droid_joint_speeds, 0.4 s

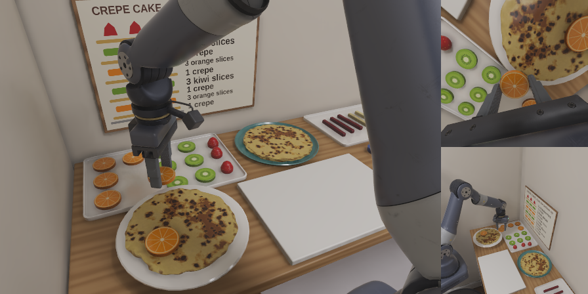R joints -6 38 83 0 59 -34, 533 49 88, 0 0 -100, -64 77 0, 53. Torso joints 507. Base. Camera 107 256 437, 64 -55 -53, -65 -76 -1

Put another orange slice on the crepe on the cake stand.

[-0.05, -0.47, 0.77, 0.00, -0.30, 0.04, 0.54, 0.000, 0.000, 0.000, 0.000]
